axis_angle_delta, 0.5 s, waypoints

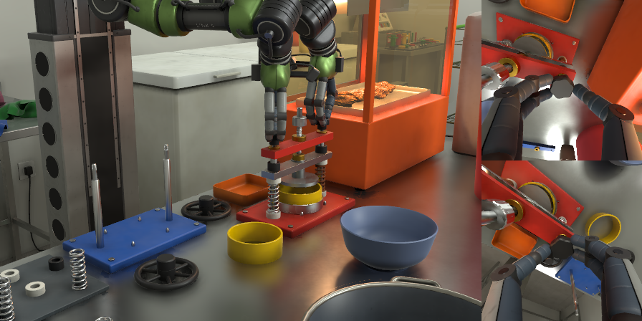R 571 -27 202, 0 0 -100, 65 -76 0, 27, tips 0 -23 145, 12 21 146, -12 21 146. L 571 142 202, 0 0 -100, -19 98 0, 27, tips 0 24 144, 12 -20 146, -12 -20 146. Base. Camera 1282 -931 488, -63 72 -29, 75 66 0

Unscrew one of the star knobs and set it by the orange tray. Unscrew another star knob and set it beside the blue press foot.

right position: 0.0 0.0 0.3; rotation: 0.12 0.29 0.95 1.1; gripper: 1.3; thumb: 0.0 1.1 -0.3; index: 0.0 -0.8 -0.2; middle: 0.0 -0.9 -0.3
left position: -0.1 0.0 0.1; rotation: 0.14 0.24 0.96 0.9; gripper: 1.3; thumb: 0.0 -0.9 -0.3; index: 0.0 0.9 -0.3; middle: 0.0 0.9 -0.3
base: 0.0 0.0 0.0
